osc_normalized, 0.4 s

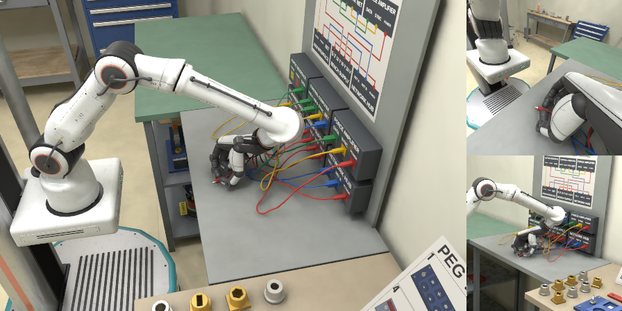R 505 -92 -3, -36 -15 -92, -36 93 0, 0, tips 25 52 154, 27 78 156, 9 62 97, -14 57 87, -30 57 78. Base. Camera 428 -953 775, 11 78 -62, 99 -16 -3

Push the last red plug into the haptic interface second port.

[-0.151, 0.172, 0.169, -0.005, -0.001, -0.160, 0.99, 0.004, 0.023, -0.015, 0.010, -0.022, -0.012, 0.001, 0.001, -0.033, -0.005, 0.010, -0.032, -0.009, 0.012, -0.026, 0.000, 0.000, 0.000]
